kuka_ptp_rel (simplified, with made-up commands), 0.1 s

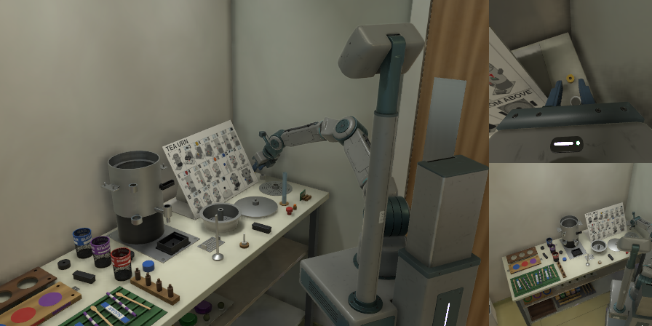R joints 19 65 46 64 -56 28 15, 854 79 43, 61 20 -77, 32 -95 0, 31. Torso joints 420. Base. Camera -904 802 842, 87 -33 -38, -36 -93 -1

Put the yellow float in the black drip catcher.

PTP_REL {A1 -0.71, A2 1.32, A3 0.11, A4 -1.92, A5 0.09, A6 0.45, A7 -0.82}
